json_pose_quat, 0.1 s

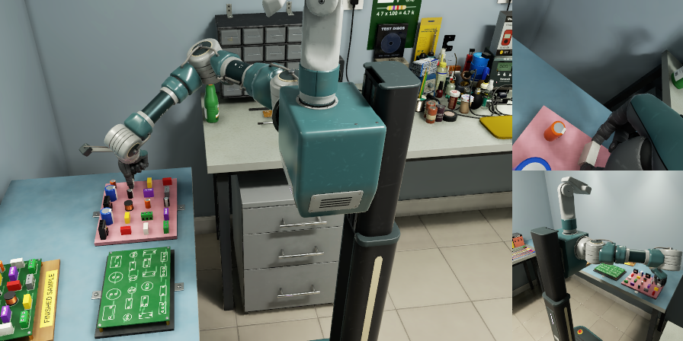R 485 -395 22, -1 0 -100, -1 -100 0, 11, tips 15 28 125, 15 65 126, 6 43 74, -10 40 66, -22 39 59. Base. Camera 295 856 885, -12 -82 -56, -99 14 0
{"arm": {"position": [0.485, -0.395, 0.022], "rotation": [0.001, 1.000, -0.006, -0.004], "gripper": 0.011, "thumb": [0.015, 0.028, 0.125], "index": [0.015, 0.065, 0.126], "middle": [0.006, 0.043, 0.074], "ring": [-0.010, 0.040, 0.066], "little": [-0.022, 0.039, 0.059]}, "base": [0.000, 0.000, 0.000]}

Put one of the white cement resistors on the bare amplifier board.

{"arm": {"position": [0.485, -0.395, 0.021], "gripper": 0.000, "thumb": [0.016, 0.045, 0.119], "index": [0.018, 0.049, 0.120], "middle": [0.006, 0.043, 0.071], "ring": [-0.010, 0.040, 0.063], "little": [-0.021, 0.039, 0.058]}}
